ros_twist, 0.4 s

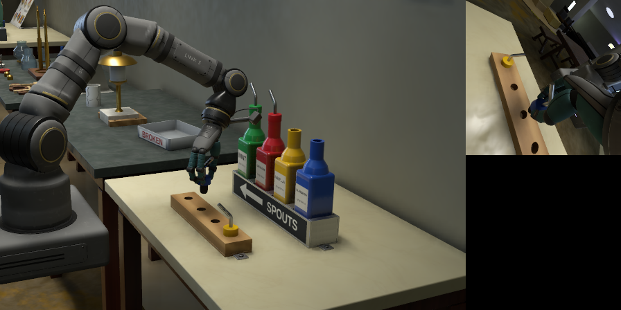R 421 12 106, 0 0 -100, -86 -51 0, 23, tips 13 22 104, 18 57 105, 3 59 105. Base. Camera -135 -1266 576, 42 86 -29, 90 -43 2

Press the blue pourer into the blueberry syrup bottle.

twist: {linear: {x: 0.051, y: -0.047, z: 0.121}, angular: {x: 0.01, y: -0.01, z: 1.31}}
gripper: {position: 0.008}
thumb: {thumb_x: 0.003, thumb_y: 0.015, thumb_z: -0.006}
index: {index_x: -0.001, index_y: -0.009, index_z: -0.004}
middle: {middle_x: 0.000, middle_y: -0.004, middle_z: -0.001}
cmd_vel: {linear: {x: 0.000, y: 0.000}, angular: {z: 0.000}}
